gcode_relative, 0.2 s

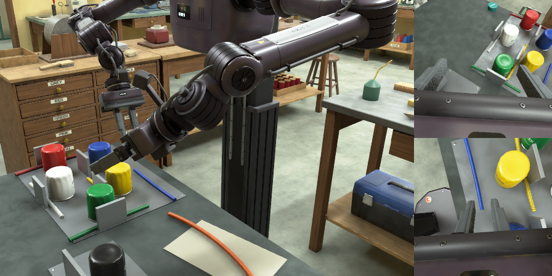R 357 8 919, 9 49 -87, 98 -17 0, 24. L 534 281 1020, 38 -73 -57, -88 -47 1, 110. Base. Camera 848 917 1355, -59 -70 -40, -77 64 1

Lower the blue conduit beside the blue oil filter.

T1 G91 G1 X-6.4 Y11.3 Z-36.0 A0.1 B-0.2 C4.8 S23.9
